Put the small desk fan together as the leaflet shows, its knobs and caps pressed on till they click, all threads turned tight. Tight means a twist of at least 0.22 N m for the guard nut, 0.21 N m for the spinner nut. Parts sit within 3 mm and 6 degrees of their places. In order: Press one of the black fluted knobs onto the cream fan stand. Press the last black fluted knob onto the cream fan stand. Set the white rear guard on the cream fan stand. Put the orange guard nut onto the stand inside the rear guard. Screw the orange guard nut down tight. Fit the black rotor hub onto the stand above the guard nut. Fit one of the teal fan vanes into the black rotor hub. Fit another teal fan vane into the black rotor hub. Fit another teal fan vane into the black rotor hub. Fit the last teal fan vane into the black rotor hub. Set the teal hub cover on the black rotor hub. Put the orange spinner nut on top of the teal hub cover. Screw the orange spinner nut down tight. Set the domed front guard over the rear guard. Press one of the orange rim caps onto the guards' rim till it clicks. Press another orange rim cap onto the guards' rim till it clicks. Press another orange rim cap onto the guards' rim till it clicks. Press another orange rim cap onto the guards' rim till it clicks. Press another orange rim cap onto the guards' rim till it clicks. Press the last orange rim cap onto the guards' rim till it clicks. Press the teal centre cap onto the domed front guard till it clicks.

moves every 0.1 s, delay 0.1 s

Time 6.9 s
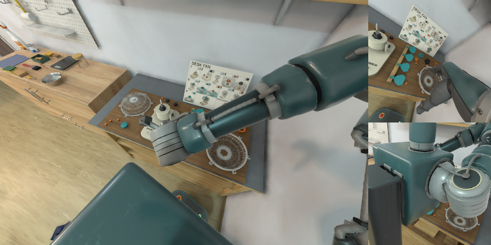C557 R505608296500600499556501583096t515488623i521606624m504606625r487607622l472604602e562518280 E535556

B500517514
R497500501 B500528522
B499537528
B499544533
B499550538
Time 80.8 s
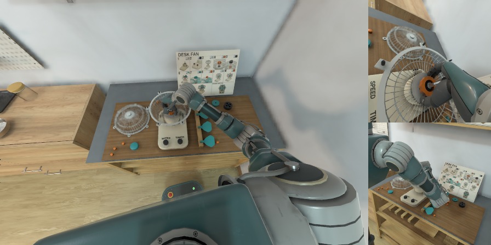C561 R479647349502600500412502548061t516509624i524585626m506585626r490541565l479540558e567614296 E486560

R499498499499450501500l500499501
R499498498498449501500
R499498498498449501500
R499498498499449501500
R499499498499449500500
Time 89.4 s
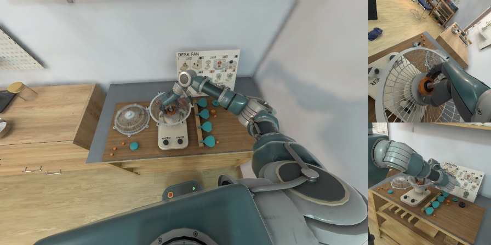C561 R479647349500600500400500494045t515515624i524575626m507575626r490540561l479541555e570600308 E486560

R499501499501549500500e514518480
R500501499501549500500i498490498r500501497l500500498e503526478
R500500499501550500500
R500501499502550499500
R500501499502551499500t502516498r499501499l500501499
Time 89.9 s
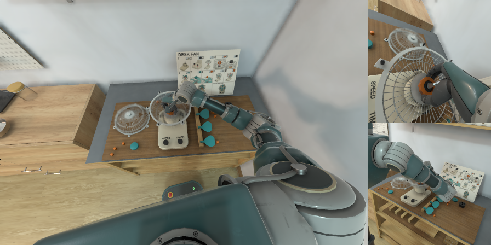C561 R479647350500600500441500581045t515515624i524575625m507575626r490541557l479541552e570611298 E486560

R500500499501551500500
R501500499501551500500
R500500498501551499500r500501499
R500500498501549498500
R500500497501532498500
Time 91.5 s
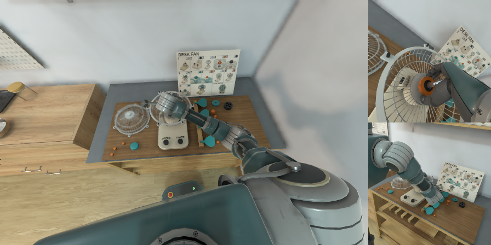C561 R479647350501600500475500597056t516510625i524581626m507581626r490542557l478542552e558619294 E486560

R498500499499449501500t499497500m500509499r500499503l501498505
R498499499499449501500t499500500m500504499r500498507l500499503
R499499499499449500500m500499500l501497504
R500499499500450500500r500500504l501498503
R500499499500451501500r500500502
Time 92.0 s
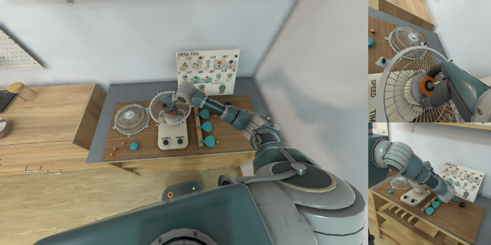C561 R479648349502600500411501546062t515509625i523585626m507586625r490540564l479539557e573606301 E486560

R500499499499452501500r500500502l500500502
R499498499499451501500
R498498498499450500500
R499498498499449500500l500501501
R499499498499449500500
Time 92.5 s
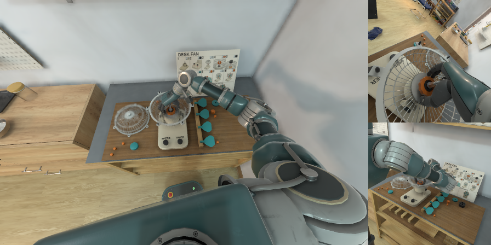C562 R479647349500600501410501457061t515509625i523585626m507585626r490540566l479539559e562599311 E486560

R500499498499449500500
R500499498499449499500
R500498498499449499500
R500498498500452499500
R501498499500468499500
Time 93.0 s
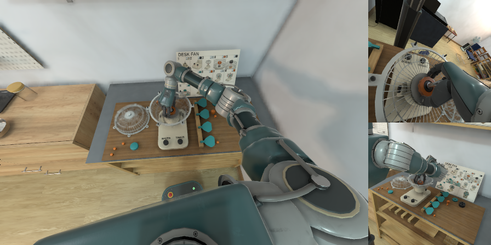C562 R480647348499600500479500402061t515509625i523585626m507585626r490540566l479539559e540591319 E486560

hold
hold
R500500498500500499500
Rt500502500i500499500m500498500
R498499499t500504500i500496500m500495500
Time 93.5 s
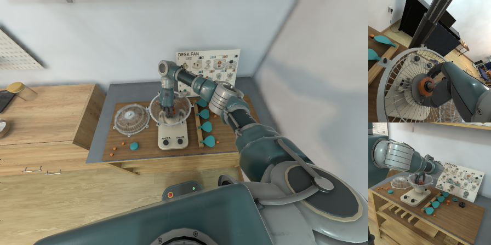C562 R480647348500600500490500400061t515509625i523585626m507585626r490540566l479539559e537590319 E486560

R499498499m500495500
Rt500504500i500496500m500495500
Rt500504500i500495500m500495500
R500500498i500495500m500494500
Rt500499500i500495500m500494500
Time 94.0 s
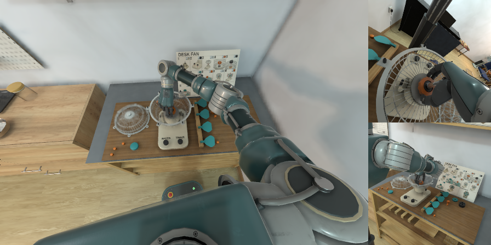C562 R480647349500600500490500400049t515513625i523577626m507577626r490540566l479539559e537590319 E486560

R499500498i500494500m500499500
R499500498500502500500i500494500
R499501499501519500500t500501499i500498499m500498499e515503499
R499501499501539500500t500508499i500497499m500495499r500500499l500500499
R499501499501549500500t500514498i499493498m500492498r500500497l500500497
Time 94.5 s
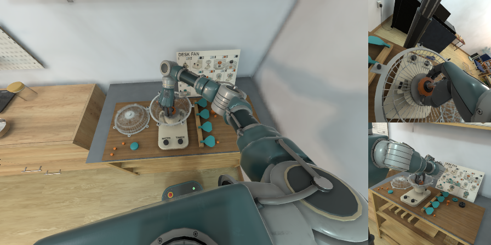C561 R480647349501600500463501407048t515512624i524574625m507575625r490540566l478539559e544592318 E486560

R498500500501552501500t501517498i499491498m499491497l501500497
R498500500501553501500r500500497
R499500500501552501500r500500497l501501498
R499500501501552501500l501501498e540509480
R499500501501552501500m500491498r500500497l500500498
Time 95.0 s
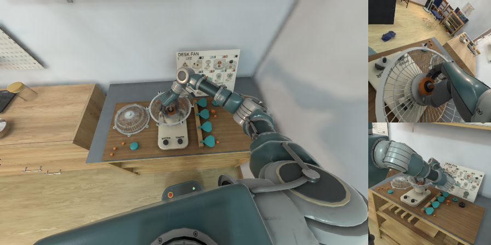C561 R479647349501600500401501486045t516514624i524574625m506575625r490540561l479540555e566600309 E486560

R499500500501551501500r500500497l500500498e524512479
R499501500501550501500e512522476
R500501500501550500500r500501497l500501498
R500500499501551500500
R500501500501551500500
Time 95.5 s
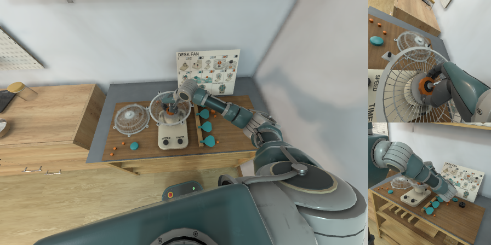C561 R479648350500600499423501564045t515514624i524574625m506575625r490541557l479541552e572610299 E486560

R500501499501552500500r499501499l500501499
R500500499501552499500
R500500499501552499500
R501500498501552499500r500502499
R501500498501550499500e450511497
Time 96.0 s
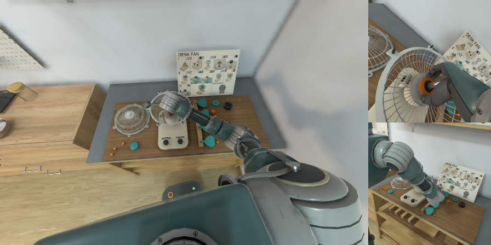C561 R480648350499600500509501600045t516514624i524574625m506575625r490542556l478542551e552622292 E486560

R500500497501534498500e467502502
R500499497501515498500
R500499497500503499500
hold
Rt499512499i498492499m500492498
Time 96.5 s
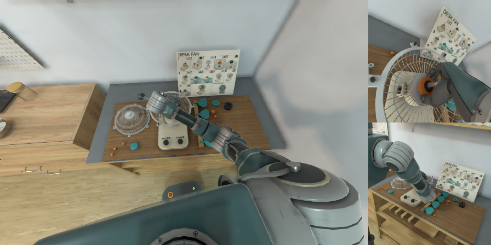C562 R480648350499600500539500592046t516514624i524574625m506575626r490543556l478542551e544623292 E486560

Rt499505500i499497500m500497500
Rt500499500i500501500m500501500
Rt500499500
R499500498500498499500t500498500i500501500m500501500
R499501498499482499500t500498500i500502500m500502500
R499501499499461499500t500495500i500505500m500505500
R499500498499450500500t499495500i500509500m500509499r500500503l500498504e550486506
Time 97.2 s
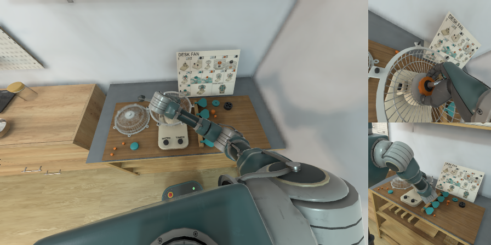C561 R480648350501600500503500600055t516510624i525579625m506580626r490543556l478542551e551622293 E486560

R499500498499447500500i499507500r500499504l500499503
R498499498499447500500t499500500m500504500r500497507l501498506
R498499498499447501500r500498504l501499504
R499499499499447501500m500499500l501499504
R500499499499449501500r500500502
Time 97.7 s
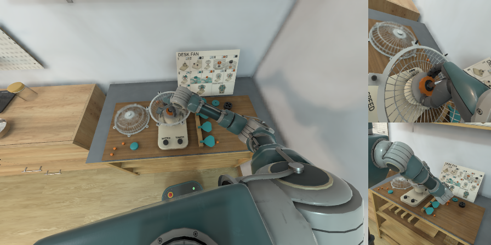C561 R479648350502600500425501566061t515509624i524585625m506585626r490541562l479539558e571609299 E486560

R499499499499450501500l500500502e510469522
R499499499499451501500r500500502e502464527
R500498499499451501500r500500502
R500498499499451500500e478484521
R499498498499449500500r500499501
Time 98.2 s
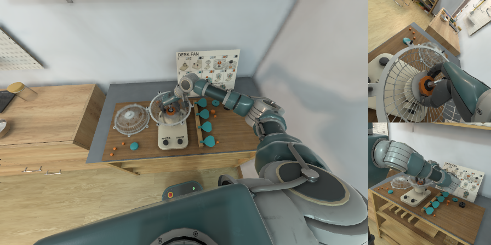C561 R479648349501600501402501481061t515509624i524585625m506585625r490541565l478539560e569596310 E486560

R499498498499448500500
R499499498498447500500
R500498498499447500500
R500498498499447499500
R500498498500447499500e448482513
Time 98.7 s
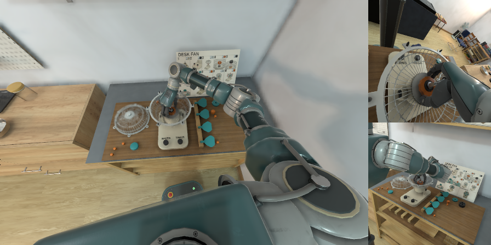C562 R480648349499600500460500408061t515509624i524585625m506585625r490540566l479539560e546590319 E486560

R500498499499457499500
R500498499500477499500
hold
hold
R500499499
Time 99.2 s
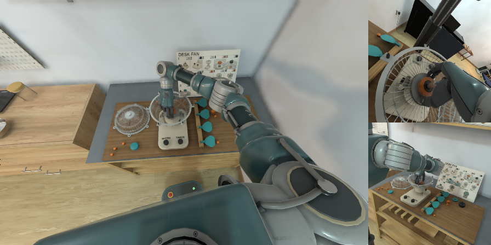C562 R480648349499600500499500400061t515509624i524585625m506585625r490540566l479539560e536586321 E486560

hold
Rt500503500i500498500m500498500
Rt500505500i500495500m500495500
R500498498
Rt499505500i500495500m500495500
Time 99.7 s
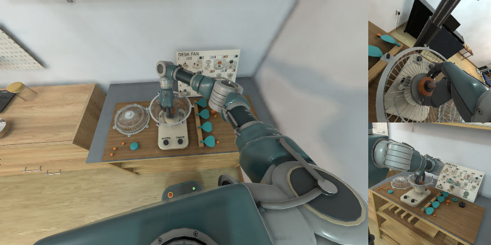C562 R480648349500600500499500400054t516512624i524581625m506581625r490540566l479539560e536586321 E486560

Rt499500500i500495500m500495500
R499500499t500499500i500495500m500495500
Ri500495500m501500500
Ri500495500m500501500
R499500499500502500500t500501500i500499500m500499500
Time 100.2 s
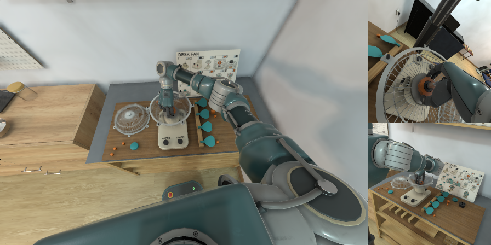C561 R480648349500600500499500400050t515512624i524575626m507579625r490540566l479539560e536586321 E486560

R499501499500520500500t500507499i500497499m500496499l500500499
R499501499501540500500t501513499i499494499m500493499r500500497l501500497
R500500498501550500500t501517498i499492498m500492498e545513492
R500500498500553501500r500500497
R499500499500554501500t503516498i499490498m500491498r500500497l501500497
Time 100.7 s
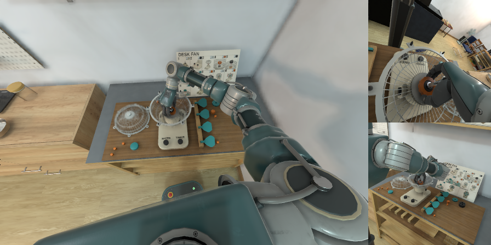C562 R480648349500600500436500423046t513515624i524575625m506577625r490540563l479539557e553592317 E486560

R499500499501553500500i499490499
R499501499501552500500r500500497e542506482
R499501499501551501500r500500497l500500498
R499501499501551501500e526517477
R499501498501550501500e511536469
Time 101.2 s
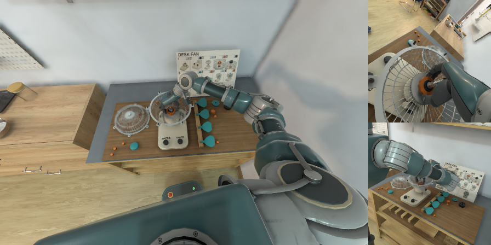C561 R479648349501600500400501507046t515514624i524575625m507576625r490540559l479539553e572597308 E486560

R499501498501550500500t503516498r500501498l500501498e501539469
R499501499501551500500
R499501499501552500500
R499501498502553500500r499501499l500501499
R499501498502553499500
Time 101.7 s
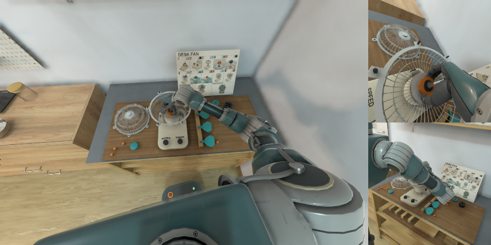C561 R479648350500600500456500590046t515514624i524575626m507576625r490541557l479541551e567614296 E486560

R499501498501553499500
R499501499501553500500r500502499l500501500
R499500498501553500500e448513496
R499500498501540499500e462504502
R499500498501519498500
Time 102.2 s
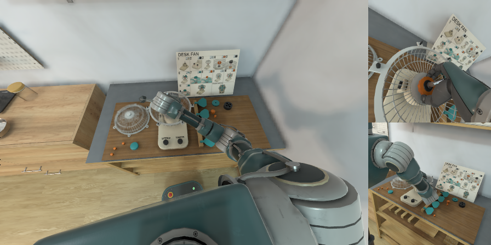C561 R480648350499600499535501594046t514514624i524574626m506576625r490543556l478542551e545623293 E486560

R499500498501505499500
hold
R499500498i498491498m499493498
Rt501508499i499496499m500496499
R499499498t499500500i501500500m501500500
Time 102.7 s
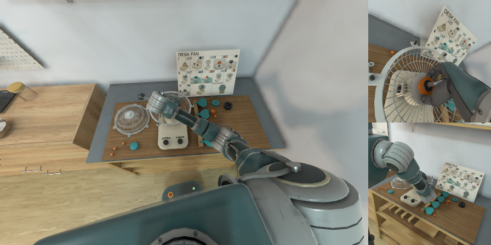C561 R480648350500600500539500592047t515514624i524576625m506577625r490543556l478542551e543623293 E486560

Rt500499500i500501500m501501500
R499500499t500498500i500501500m500501500
R499500499500487500500t500498500i500502500m500502500
R498500499500466500500t500496500i500503500m500503500
R499500499499451500500t500494500i500509500m500508500r500498503l500500502e549486506
R500500498499447500500t500497500i499507500m500506500r500498506l501498505
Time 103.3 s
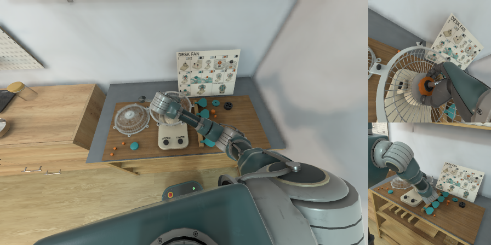C561 R480648350500600500507500600054t515510624i525579626m507580626r490543556l478542551e556620294 E486560

R500500498500447500500r500499505l500499503
R498500498499447500500r500500503l501498505
R498500499499448500500r500500502l500499504
R499500499499449501500r500500502
R500500498499450501500r500500502e512471519
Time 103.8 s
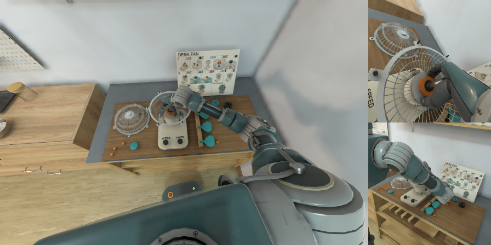C561 R479648350501600501421501562062t515508624i523586626m506585625r490541562l478539558e573607300 E486560

R501500499498452501500r500500502l501500501
R500500499498452500500r500500502
R499500498499449500500r500500502
R499500498499447500500
R500500498499447500500
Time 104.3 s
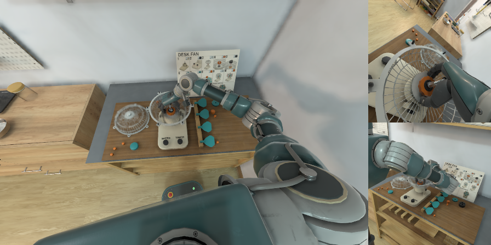C561 R479648349500600500403500474062t515508624i523585626m506585625r490541565l479539559e564598311 E486560

R500499498499447499500i500499500
R501499498500447499500e453480521
R501499498500447499500
R501499499500447499500
R500498499500455499500m500499500
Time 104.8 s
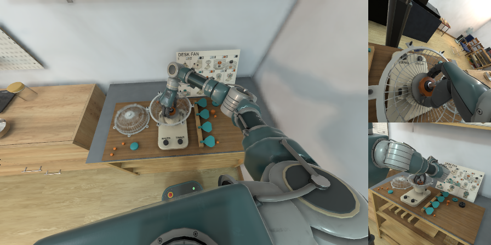C562 R480648348499600500468500405062t515508624i523585626m507585626r490541565l479539559e541590319 E486560

R500498499500476498500
hold
R501500499500499499500
hold
hold
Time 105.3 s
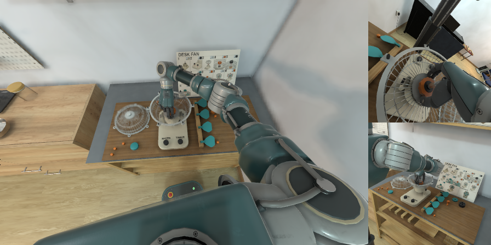C562 R480648349500600499499499400061t515508624i523585626m506585626r490541565l479539559e535588320 E486560

hold
Rt500502500i500499500m500498500
R499499498501500500500t500506500i500496500m500495500
Rm500495500
Rt500505500i500495500m500495500
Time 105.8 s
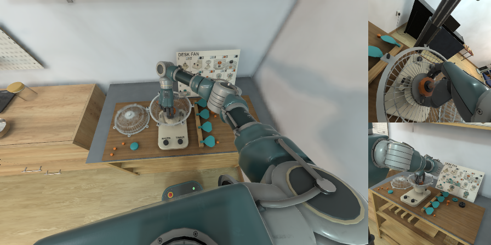C562 R480648349500600500499500400056t515511624i523582626m506582626r490541565l479539559e535588320 E486560

Rt500504500i500495500m500494500
Rt500499500i500495500m500494500
Ri500495500m500494500
R500500499500504500500t500501500i500499500m500499500
R499501499500522500500t501509500i500498500m500497499e516503499
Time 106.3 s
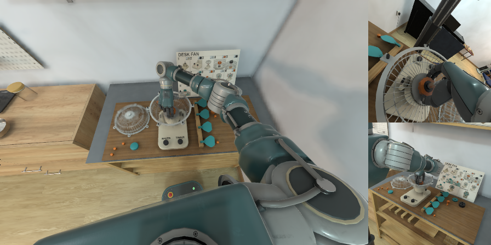C562 R480648348500600500498500400049t515512624i524576626m507575626r490541565l479539559e536588320 E486560

R499501499501542500500t501514499i499495499m500494498r500500497l500500497
R499500499501551501500t501517498i499492499m499491497
R499500499501553501500r500500497
R499500499501554501500t502516497i500491498m499489497r500500497l501501498
R499501500501554501500l501501498e546510482
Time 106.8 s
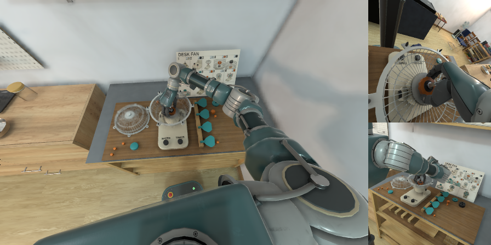C562 R479648349501600500428501431046t514515624i523576626m506576625r490541562l479539556e558595314 E486560

R500501500501553501500r500500497l501501498
R500501500501551501500t501516498r500500497l500500498
R499501499501551501500e523521475
R499501499501552501500i499491499r500501497l500500498e507539466
R500501499501553500500e496541467
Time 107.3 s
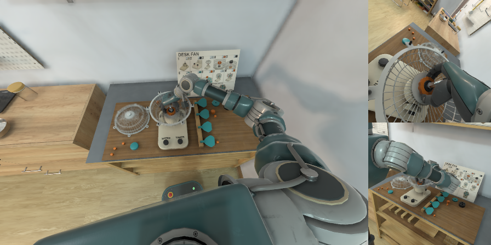C561 R479648349500600500402500520046t514515624i524575625m506576625r490541558l479540553e572605302 E486560

R500501500501551500500
R500500500501535500500t503516498r499501499l500501499
R501500499501515500500
hold
hold
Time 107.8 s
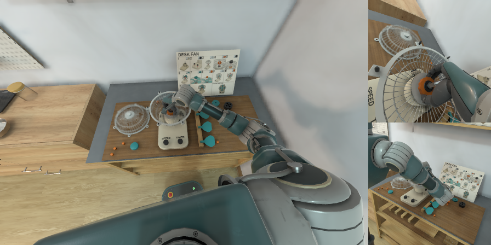C561 R479648350499600500431500572046t515515624i524576625m506576625r490542556l478541551e570613295 E486560

Rt501514498i499493499m500491498r500501499
R500499498t500506499i500497499m500496499
R500500498t500499500i500501500m500501500r500499500
R500500499500497500500r500499500
R500501498499479499500t500498500i500501500m500502500
R499501498499459499500t500498500i500502500m500502500
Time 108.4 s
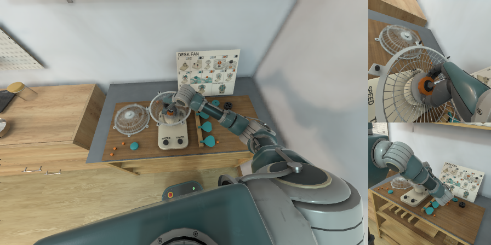C561 R479648350500600500422500563049t515513624i524578625m506577626r490542556l478541551e571611297 E486560

R500501498499451500500t500495500i500504500m500505500r500500501l500500501
R500501498499450500500t500494500i500508500m500509500r500499504l501498503
R499501498499449500500t500496500i500508500m500509500r500499503l501498505
R499501497499447500500t500499500i500506500m500507500r500499506l500499504
R499500497499447500500m500505500l500500503
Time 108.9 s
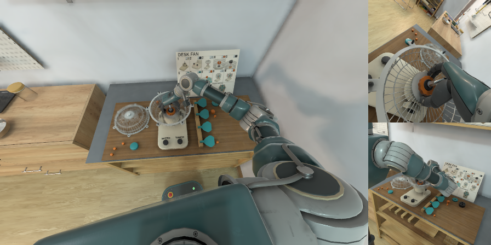C561 R479648349500600500403500475064t515508624i524587625m506586625r490540560l479539556e565602308 E486560

R499500497499449499500r500500504l500500502
R499500497499466499500i500499500r500500502
Ri500497500m501500500r500500502l500500502
R501499498500498500500m501499500r500500502
Rm501498500
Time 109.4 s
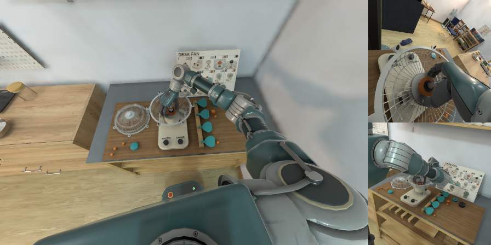C562 R480648349500600500427500432064t515508624i524586625m507588625r490540565l478539559e555598313 E486560

Rm500497500l501500501
R498500499
hold
hold
R499500499
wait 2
R499499499t500502500i500498500m500498501
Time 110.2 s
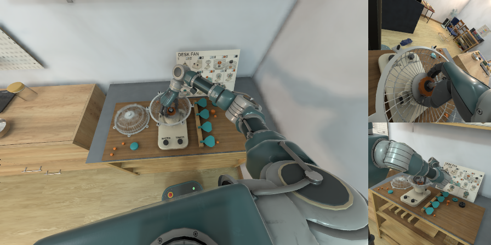C561 R479648349500600500426500432061t515509624i524585625m507585625r490540566l479539559e555598314 E486560

Rt500505500i500495500m500495500
Rt500505500i500495500m500495500
Rt500505500i500495500m500495500
Rt500504500i500495500m500495500
Rt500504500i500495500m500495500
Rt500499500i500495500m500495500
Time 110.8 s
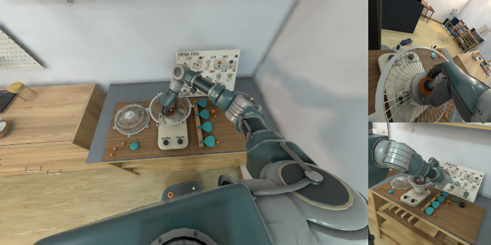C562 R479648349500600500426500432049t515514624i524577625m507578625r490540566l479539559e554598313 E486560

R499500498500502500500t500502500i500499500m500499500
R499501499500516500500t500510499i500496499m500496499r500500498l500500499
R500501500501531499500t501519497i499494499m499494498r500500497l500500497
R500501499501539500500t502521497i499493499m499492498
R499501499501540500500t503520497i499491499m499490498r500500497
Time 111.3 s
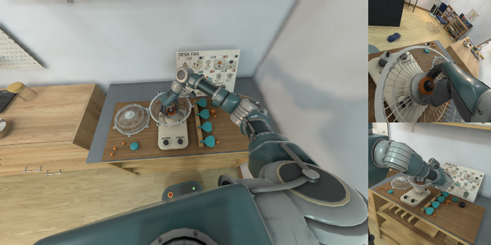C561 R479648349500600500404500471046t514516624i524576625m506578625r490540563l479540557e563601309 E486560

R499501499501540500500r500500497l501501498
R499501500501539500500m500489498l501501498
R499501499501534500500r500500497l501501498
R499501499501527500500l500500498
R499501500500521500500t505520497r500501497l500500498
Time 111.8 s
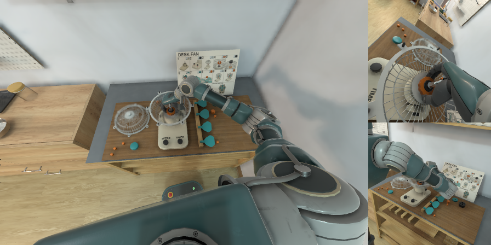C561 R479648350500600500404500527045t511516624i524575625m507577625r490540560l479541554e572605302 E486560

R499501500500516500500t508520497l500500498
R499500498500509499500
R499500498t511520497m499492498r500501498l500501498
hold
Rt513520497r499501499
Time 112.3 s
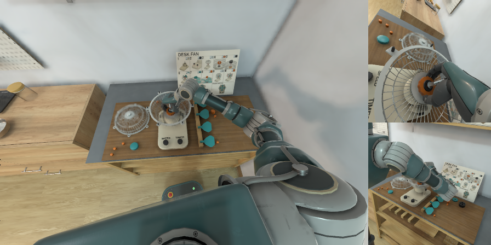C561 R479648350500600500408500540044t510516624i525575625m506575625r490542556l478541551e572607301 E486560

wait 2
Rt507510499i499496499m500496499r500501500
Rt499500500i500499500m501500500r501500500
Rt500499500i500501500m500501500
Rt500498500i500502500m500502500
Rt501498500i500503500m500503500
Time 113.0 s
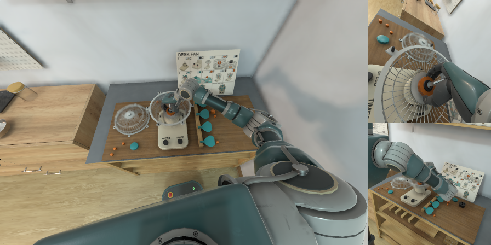C561 R479648350500600500408500540047t509514624i525576625m506576625r491542556l478542551e572607301 E486560

Rt501498500i500503500m500503500
Rt503493500i499510500m500510500r500498502l500499503
Rt504490500i499517500m500516500r499498506
Rt504492500i498517499m500516499l500498506
Ri499511499m501513499
